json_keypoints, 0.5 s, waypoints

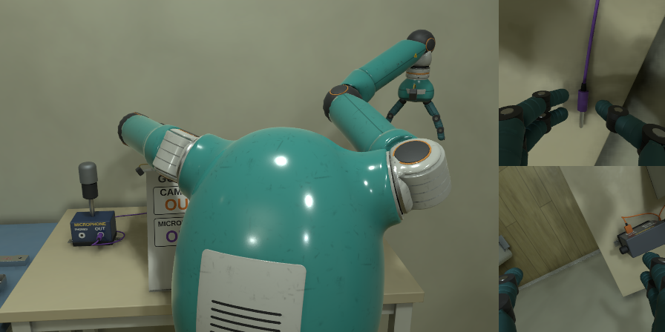R 529 -202 343, 0 0 -100, 0 100 0, 126, tips 0 -75 146, 12 74 147, -12 74 147. L 526 576 41, 0 1 -100, 78 63 0, 29, tips 0 24 145, 12 -22 146, -12 -23 146. Base. Camera -878 -247 687, 89 33 -31, 34 -94 -1
{"right": {"points": [529.0, -201.9, 462.5, 529.1, -275.2, 342.7, 529.2, -129.1, 342.4], "thumb": [0.0, -74.9, 145.6], "index": [11.5, 73.6, 146.7], "middle": [-11.5, 73.6, 146.7]}, "left": {"points": [526.5, 575.0, 161.4, 545.3, 591.3, 41.5, 507.2, 560.8, 41.3], "thumb": [0.0, 23.6, 144.9], "index": [11.5, -22.1, 146.3], "middle": [-11.5, -22.6, 146.5]}, "base": [0.0, 0.0, 0.000]}

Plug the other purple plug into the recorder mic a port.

{"right": {"points": [529.1, -202.0, 462.5, 529.3, -275.2, 342.7, 529.3, -129.1, 342.4]}, "left": {"points": [528.0, 575.2, 136.1, 548.0, 591.3, 16.4, 509.6, 561.1, 15.9], "thumb": [0.0, 23.7, 144.9], "index": [11.5, -22.2, 146.2], "middle": [-11.5, -22.7, 146.4]}, "base": [0.2, 0.1, -0.001]}
